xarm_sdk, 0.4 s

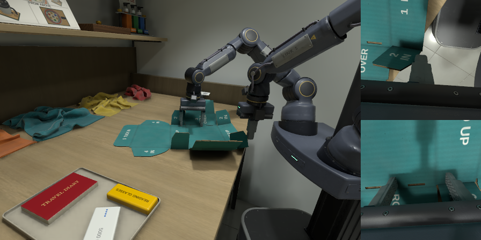R 558 -158 15, 0 0 -100, 100 3 0, 86. L 361 56 64, 0 0 -100, -100 -3 0, 0. Base. Camera 636 689 363, -3 -93 -36, -100 1 4
right.set_servo_cartesian([557.6, -158.3, 14.8, -180.0, 0.1, 91.7])
right.set_gripper_position(661)
left.set_servo_cartesian([360.6, 56.0, 63.8, 179.8, 0.2, -88.1])
left.set_gripper_position(0)
base.move(0.0, 0.0, 0.0)

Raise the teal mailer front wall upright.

right.set_servo_cartesian([556.9, -158.6, 2.3, -180.0, 0.0, 92.1])
left.set_servo_cartesian([398.7, 56.1, 87.8, 180.0, 0.1, -88.1])
left.set_gripper_position(3)
base.move(0.1, 0.1, 0.0)
